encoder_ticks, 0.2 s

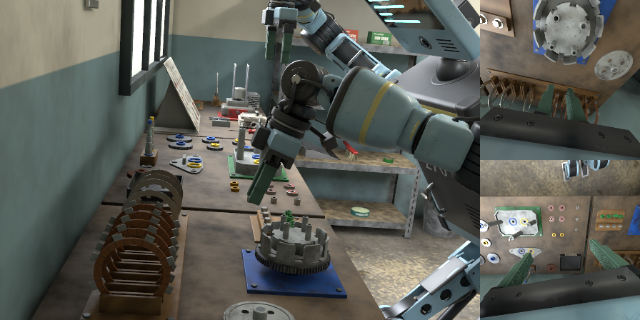R joints 169 49 -97 92 -58 115 -131, 458 -295 361, 0 0 -100, 0 100 0, 110. L joints 126 36 -78 87 79 -88 37, 648 193 152, 32 -8 -94, 22 97 -1, 24. Torso joints 286. Base. Camera 946 1064 434, -28 -93 -24, -96 27 8
3970,2604,946,3098,1383,3353,554,110,3486,2457,1165,3036,2950,1048,2471,24,286,0,0,2048

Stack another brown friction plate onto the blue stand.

3969,2604,945,3099,1383,3352,554,110,3468,2449,1163,3015,2871,1147,2464,24,286,0,0,2048
